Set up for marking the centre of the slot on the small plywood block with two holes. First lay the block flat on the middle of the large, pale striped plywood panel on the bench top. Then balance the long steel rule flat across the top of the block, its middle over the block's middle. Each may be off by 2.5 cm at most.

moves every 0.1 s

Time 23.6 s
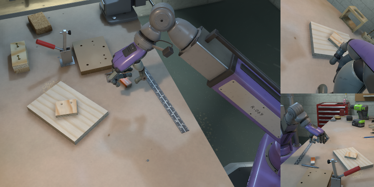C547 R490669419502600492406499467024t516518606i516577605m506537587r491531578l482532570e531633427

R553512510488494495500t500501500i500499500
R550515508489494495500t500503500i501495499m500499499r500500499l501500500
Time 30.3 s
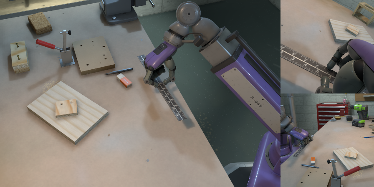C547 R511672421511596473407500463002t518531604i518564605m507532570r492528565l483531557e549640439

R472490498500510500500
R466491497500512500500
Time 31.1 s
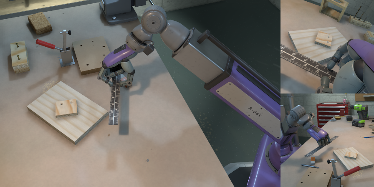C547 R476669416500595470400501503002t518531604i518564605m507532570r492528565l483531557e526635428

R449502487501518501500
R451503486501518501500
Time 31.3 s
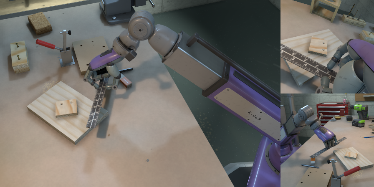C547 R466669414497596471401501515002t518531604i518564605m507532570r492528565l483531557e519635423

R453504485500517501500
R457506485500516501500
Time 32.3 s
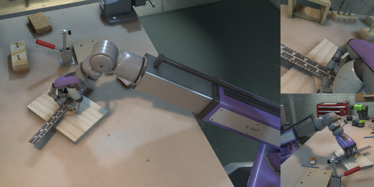C547 R441679404487596474410500544002t518531604i518564605m507532570r492528565l483531557e497642406

R501503501
R501501501
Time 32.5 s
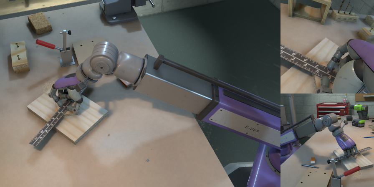C547 R441680404487596474410500544002t518531604i518564605m507532570r492528565l483531557e497643406

hold
hold
Rt500504498i501495497r500500499
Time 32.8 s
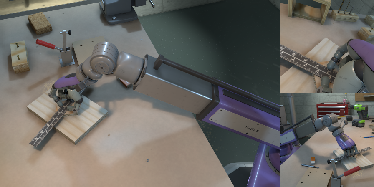C547 R441680404487596474410500544002t518531604i518564605m507532570r492528565l483531557e497643406

Rt501500500i500500501r500499500
Rt500499500i500501500r499500500
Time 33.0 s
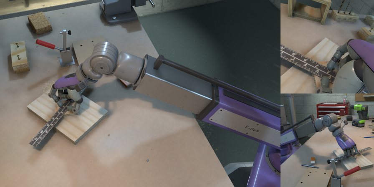C547 R441680404487596474410500544003t519531604i519564605m507532570r492528565l483531557e497643406

Rr500500499
Rt500498500i500502500r500500499
Rt500498500i500502500
Rt499495500i499507501m500500501r500501500l500500501
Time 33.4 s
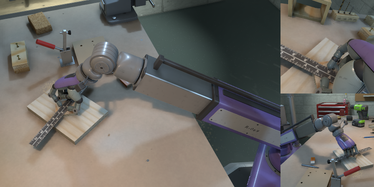C547 R441680404487596474410500544006t518528604i519566605m507532570r492528565l483531557e497643406

Rt499494500i498510500m500501508r500500503l499500502
Ri498510500m500501511r499502509l499500509
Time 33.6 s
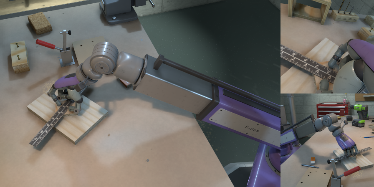C547 R441680404487596474410500544013t518524604i517572605m507533574r492528567l483531558e497643406

R501500501i498507500m500502511l500500506
Rm500503509r499502508l500501509
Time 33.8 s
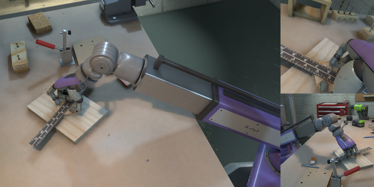C547 R441680404487596474410500544016t518523604i517575605m507534581r492530573l483531564e497643406

Rr500501503l500500505
R501498501i499501501m500502504r500501503l500501506
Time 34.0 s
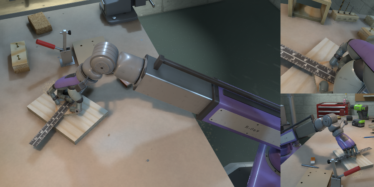C547 R441680404487596474410500544018t518523604i517575605m507535585r491531576l482531567e497643406

R501495501i499500501r500501502l500501502
R501489501t499496501i499505500l500501502
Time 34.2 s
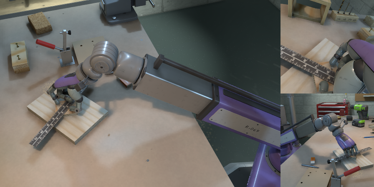C547 R441679404487596474410500544018t517523604i516576606m507536586r491531578l482532569e497643406

R501482500i500502500l500501502
R502475500t499496502
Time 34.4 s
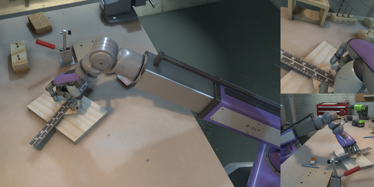C547 R441675404487596474410500544023t517520605i516579605m507536586r491532578l482532570e496640406

R504467500t498494502i499502502
R507461500t498492506i499506508
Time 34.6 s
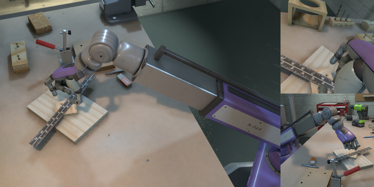C547 R441668404487596474410500544026t516516607i516580607m507536586r491532578l482532570e497635406

R510458500t499489511i499509512
R513458500t500490513i500510514
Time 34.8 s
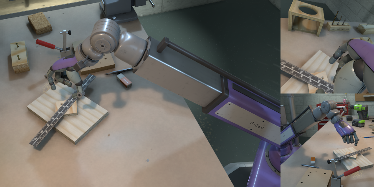C547 R443660404487596474410500544037t515510614i515586616m507536587r491532578l482532570e498628406

R515463500t499491510
R514471500t502494505
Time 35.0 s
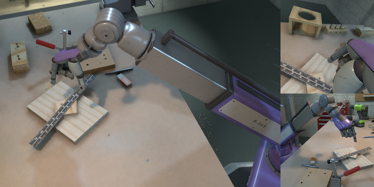C547 R446653404487596474410500544045t515504621i515591622m507536587r491532578l482532570e500621406

R511480500t502495502i500504500
R507488500
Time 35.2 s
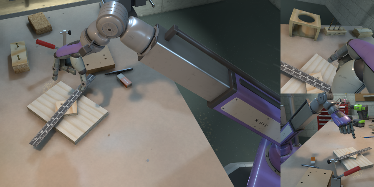C547 R448650404487596474410500544048t517501622i515593622m507536587r491532578l482532570e502617406

hold
Rt498499500
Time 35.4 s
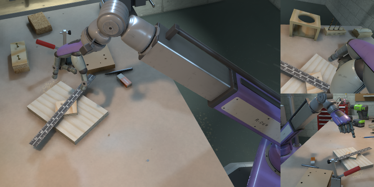C547 R448649404487596474410500544050t517500622i515594621m507536587r491532578l482532570e502616406

hold
hold
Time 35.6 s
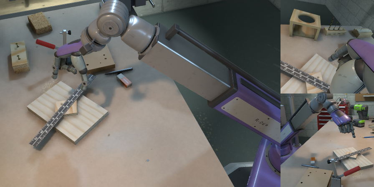C547 R448649404487596474410500544050t515500622i515594621m507536587r491532578l482532570e502616406

hold
hold
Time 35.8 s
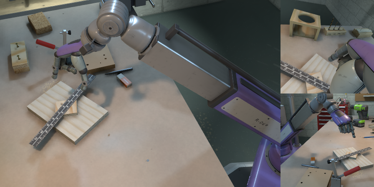C547 R448649404487596474410500544050t515500622i515594621m507536587r491532578l482532570e502616406

hold
hold
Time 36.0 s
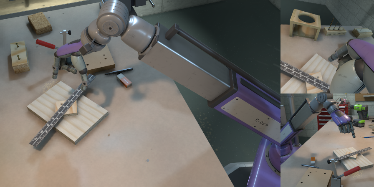C547 R448649404487596474410500544050t515500622i515594621m507536587r491532578l482532570e502616406

hold
hold
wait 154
done
